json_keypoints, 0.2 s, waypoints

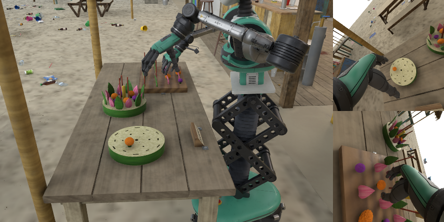R 426 -245 56, 29 -19 -94, 53 85 -1, 48, tips 15 16 124, 24 78 126, 7 79 125, -10 41 66, -22 39 59. L 349 400 281, -1 0 -100, -94 -34 0, 96, tips 15 12 123, 21 -106 124, 4 -106 125, -13 -107 122, -28 -104 102. Base. Camera 169 1365 612, 15 -88 -45, -99 -17 0
{"right": {"points": [391.0, -222.2, 168.7, 407.8, -273.3, 56.3, 443.4, -215.8, 55.8], "thumb": [15.2, 15.8, 124.4], "index": [23.8, 78.3, 125.8], "middle": [6.5, 78.6, 125.1], "ring": [-9.7, 40.7, 65.9], "little": [-21.6, 39.3, 59.4]}, "left": {"points": [349.9, 400.0, 400.9, 294.8, 380.5, 281.1, 403.7, 420.5, 280.7], "thumb": [15.1, 12.0, 123.1], "index": [21.1, -105.7, 124.2], "middle": [4.0, -106.2, 125.3], "ring": [-12.5, -106.9, 121.5], "little": [-28.1, -104.4, 102.2]}, "base": [0.0, 0.0, 0.000]}

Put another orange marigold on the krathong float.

{"right": {"points": [391.8, -221.1, 168.6, 408.6, -272.2, 56.2, 444.3, -214.5, 55.7], "thumb": [15.4, 15.6, 124.4], "index": [23.8, 78.5, 125.8], "ring": [-9.7, 40.7, 65.1], "little": [-21.5, 39.3, 59.4]}, "left": {"points": [349.9, 399.6, 401.1, 294.9, 380.1, 281.3, 403.8, 420.1, 280.9]}, "base": [-0.1, -0.6, -0.001]}
